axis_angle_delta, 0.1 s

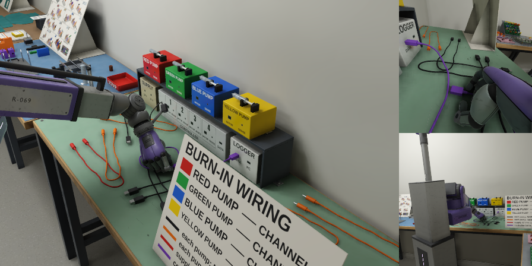R 590 157 798, 47 -2 -88, -5 -100 0, 12, tips 17 26 104, 18 69 105, 6 36 86, -8 31 75, -18 32 67. Base. Camera 483 -861 1530, 16 84 -51, 98 -20 -1

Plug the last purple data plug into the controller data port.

position: 0.8 -0.2 -0.1; rotation: 0.00 0.00 -1.00 8.4; gripper: 1.1; thumb: 0.0 0.1 0.0; index: -0.1 0.1 0.0; middle: 0.0 0.0 0.0; ring: 0.0 0.0 0.1; little: 0.0 0.1 0.3
base: 0.0 0.0 0.0
